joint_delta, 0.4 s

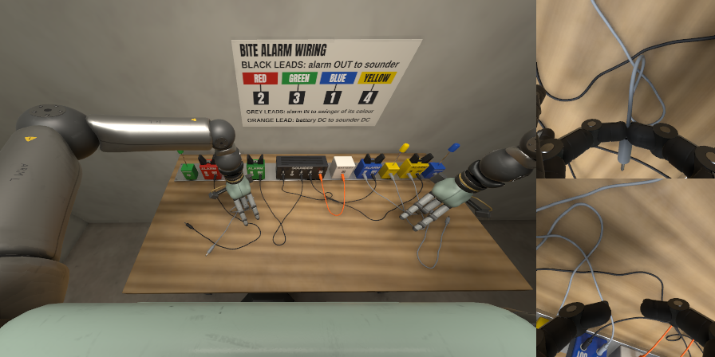R joints 106 88 -111 101 -78 6 -26, 430 -515 127, 10 14 -99, -64 76 5, 24, tips 0 -22 129, 23 102 130, 0 20 130, -23 103 129. L joints 92 28 -107 104 -70 2 11, 476 91 69, -5 -8 -99, 89 44 -9, 0, tips 0 10 128, 23 -80 145, 0 -6 131, -23 -77 145. Torso joints 792. Base. Head 0 52. Camera 130 -2 662, 62 0 -79, 0 -100 0

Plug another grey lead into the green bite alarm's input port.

Rt500500500i500500500m500500500r500500500 L480475527428489495749500t500485490i500500500m500523482r500500500 B500500500 E499500
